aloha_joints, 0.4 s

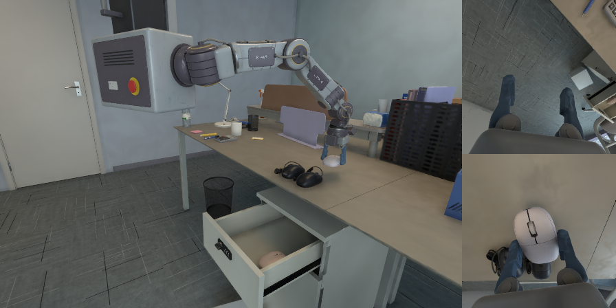R joints 107 36 -6 58 5 -45 -30, 425 -499 785, 1 0 -100, -17 -99 0, 55. L joints 145 10 -20 104 -5 -39 -19, 388 355 925, 0 0 -100, 0 -100 0, 72. Torso joints 431. Base. Camera -463 -677 1073, 77 56 -31, 59 -81 0
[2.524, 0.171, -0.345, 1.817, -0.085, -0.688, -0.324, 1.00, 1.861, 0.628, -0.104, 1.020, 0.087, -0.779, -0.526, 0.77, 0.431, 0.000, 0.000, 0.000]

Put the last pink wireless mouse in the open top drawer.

[2.524, 0.171, -0.345, 1.818, -0.085, -0.687, -0.324, 1.00, 2.269, 0.679, -0.303, 1.650, 0.174, -0.451, -0.557, 0.64, 0.432, 0.000, 0.000, 0.000]
